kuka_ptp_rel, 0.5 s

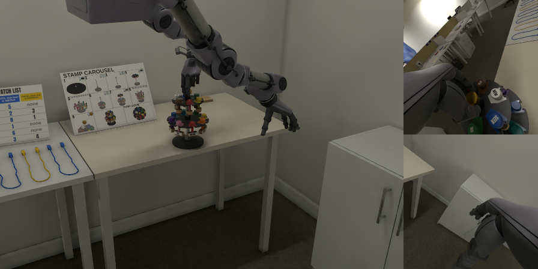R joints 33 -16 36 152 35 -158, 604 17 991, 0 0 -100, 100 0 0, 96, tips 15 -12 123, 26 105 124, 5 106 125, -16 106 122, -40 102 103. L joints 43 21 27 34 -105 -150, 448 433 1046, 0 0 -100, 65 76 0, 27, tips 16 -26 124, 22 -67 126, 5 -68 125, -12 -43 56, -28 -40 51. Torso joints 768. Base. Camera -342 -1100 1608, 45 80 -41, 87 -49 1

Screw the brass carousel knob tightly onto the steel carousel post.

R: PTP_REL {A1 0.05, A2 0.00, A3 -0.08, A4 -0.02, A5 -0.03, A6 0.04}
L: PTP_REL {A1 0.44, A2 0.00, A3 -0.88, A4 -0.23, A5 0.36, A6 -0.33}
L: GRIP(39.3)
L: SET_thumb({thumb_x 0.2, thumb_y 7.2, thumb_z 0.1})
L: SET_index({index_x 1.2, index_y -7.3, index_z -0.5})
L: SET_middle({middle_x 0.0, middle_y -5.3, middle_z 0.1})
L: SET_ring({ring_x -0.2, ring_y 0.7, ring_z 4.0})
L: SET_little({little_x 0.3, little_y 1.6, little_z 3.6})
